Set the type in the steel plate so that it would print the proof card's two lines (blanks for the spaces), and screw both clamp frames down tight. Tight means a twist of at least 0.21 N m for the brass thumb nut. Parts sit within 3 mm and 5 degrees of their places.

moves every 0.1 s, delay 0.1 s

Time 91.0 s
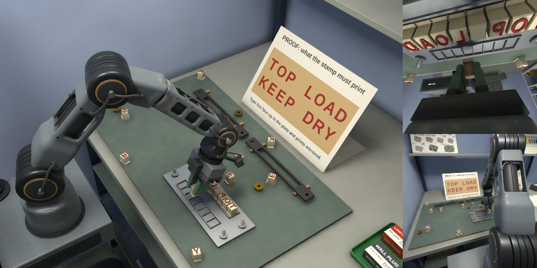C543 R498750458464591477554500416019e454649453

R500514500
R500511500
R500507500
R500505500
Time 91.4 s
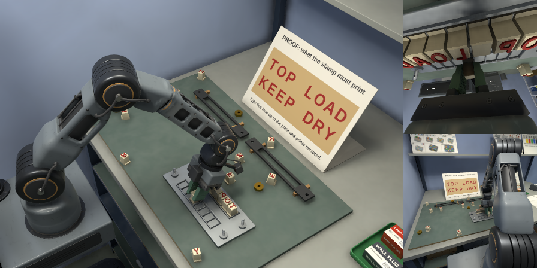C543 R498755458464591477554500416019e456651454

R500504500
hold
R500502500
hold
hold
R500502500500500500511
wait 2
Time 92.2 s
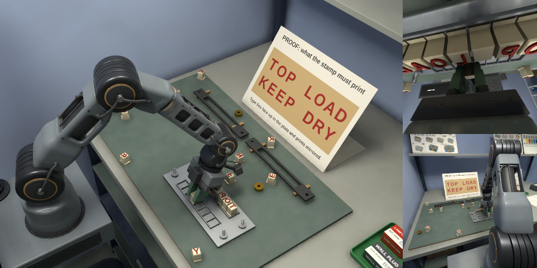C543 R498756458465591477554499416019e456652454

hold
hold
hold
R500497500
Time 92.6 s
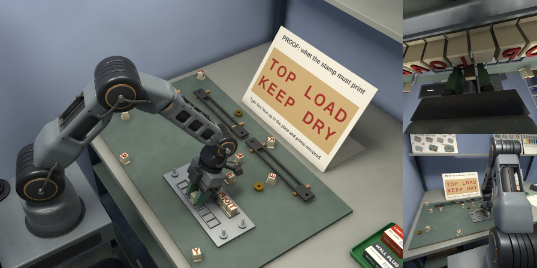C543 R498757458464591477554500416030e456652454

R500492500
R500483501
R500474502
R499475509501499499500
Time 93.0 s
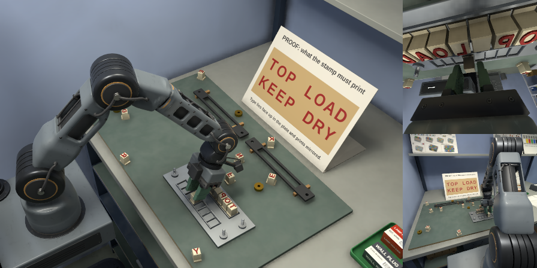C543 R498750458465591477554500416030e453649453

R496485521503497499500
R494494537505495498500
R492498551506493497500
R491500560507491497500
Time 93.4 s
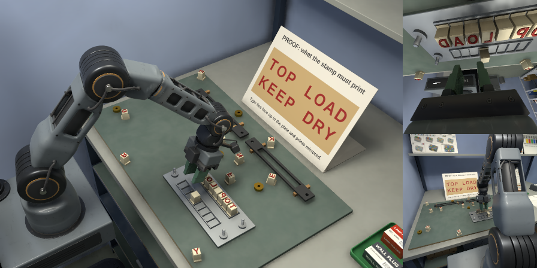C543 R496745474469593480560503420030e448647458

R491501563508491496500
R491501564508491496500
R491500564508491496500
R491500565508490495500
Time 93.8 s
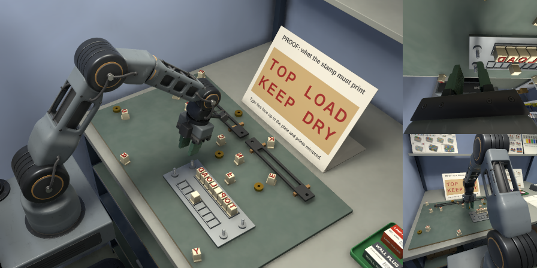C543 R492746502477597487571507430030e445648469

R491501565508490495500
R491500565507490495500
R492500565507491495500
R492500565507491494500
